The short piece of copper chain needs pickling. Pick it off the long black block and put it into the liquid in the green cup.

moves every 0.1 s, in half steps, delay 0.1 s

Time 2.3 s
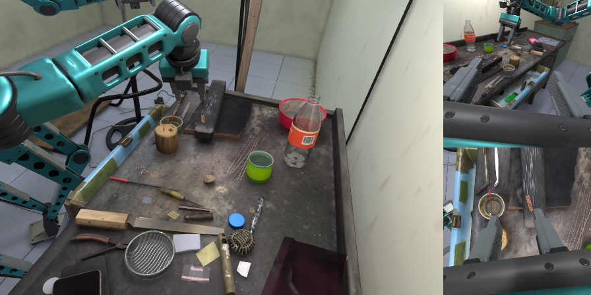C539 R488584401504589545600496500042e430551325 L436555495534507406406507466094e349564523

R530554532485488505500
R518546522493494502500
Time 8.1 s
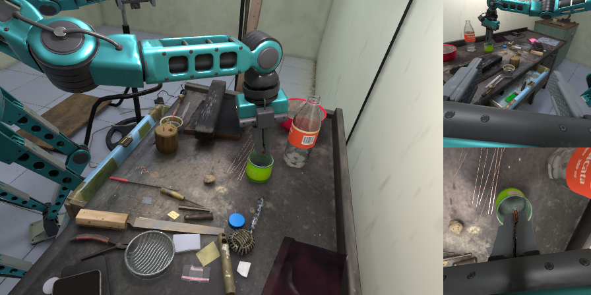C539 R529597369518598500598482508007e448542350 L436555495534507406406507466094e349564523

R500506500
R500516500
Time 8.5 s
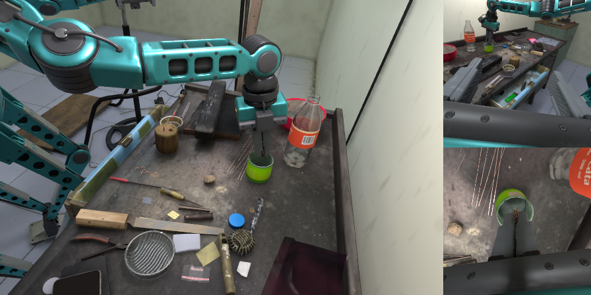C539 R529600370518598500598482508007e448543351 L436555495534507406406507466094e349564523

R503532500
R504532501
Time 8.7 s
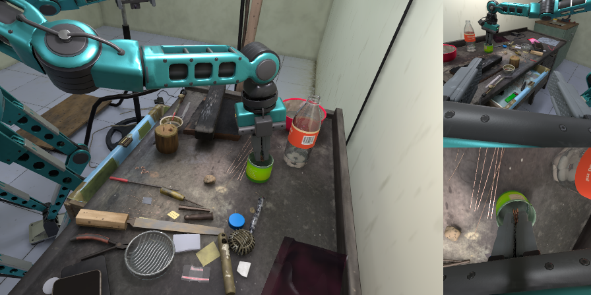C539 R529604370518598500598482508007e448543352 L436555495534507406406507466094e349564523

R504526501
R503518500
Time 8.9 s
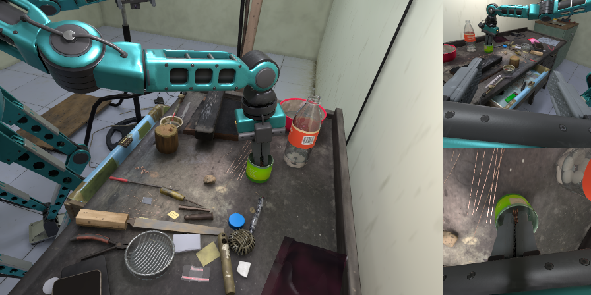C539 R529606370518598500598483508007e448544353 L436555495534507406406507466094e349564523

R500510500
hold
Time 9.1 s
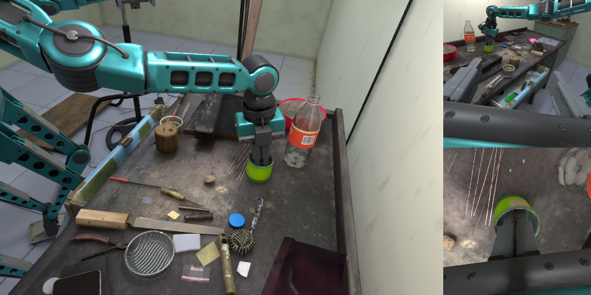C539 R529608370518598500598482508007e448544355 L436555495534507406406507466094e349564523

hold
hold
R500500500499500501510
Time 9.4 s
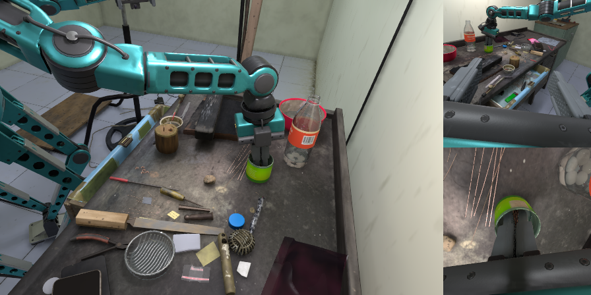C539 R529608370518598500598482508007e448544355 L436555495534507406406507466094e349564523

R500500500499500501506
hold
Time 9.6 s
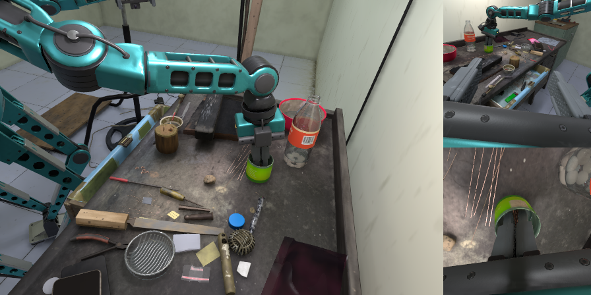C539 R529608370517599499598483508012e448544355 L436555495534507406406507466094e349564523

hold
R500498500
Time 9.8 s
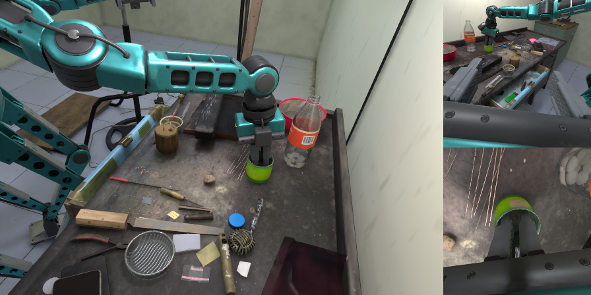C539 R529608370517599499598483508013e448544355 L436555495534507406406507466094e349564523

R500490500
R499478499
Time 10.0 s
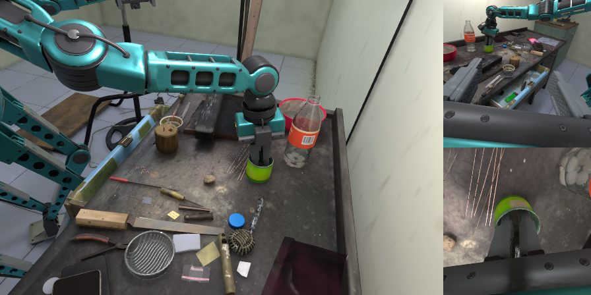C539 R529607370517599499598483508013e448544355 L436555495534507406406507466094e349564523

R496458499501500501500
R494442500
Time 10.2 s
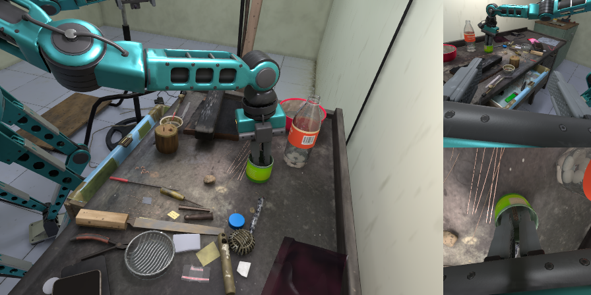C539 R529604369517599499598483508013e448543354 L436555495534507406406507466094e349564523

R489438501501500496500e488500462
R483444501500500492540e479506452
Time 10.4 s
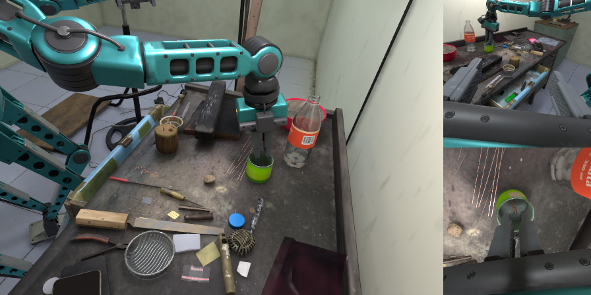C539 R528596370518598500598482508013e447542349 L436555495534507406406507466094e349564523

R474452499499500486540
R465460500499500483540
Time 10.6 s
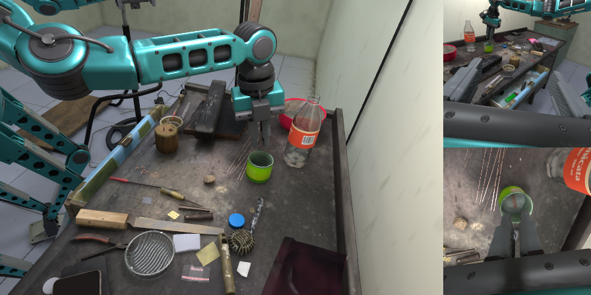C539 R525590370523597500597477508020e445543342 L436555495534507406406507466094e349564523

R459472501501500484540
R463480502501500487540
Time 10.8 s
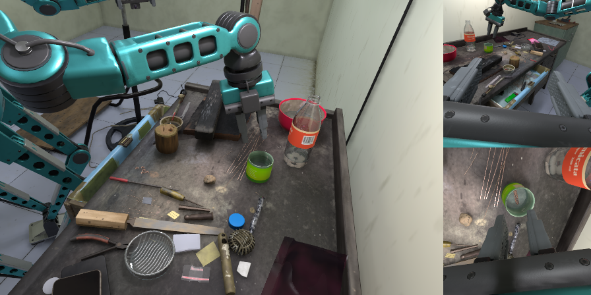C539 R521587369530595500595470508038e441543334 L436555495534507406406507466094e349564523

R472490501500500492540
R482494502500500497540
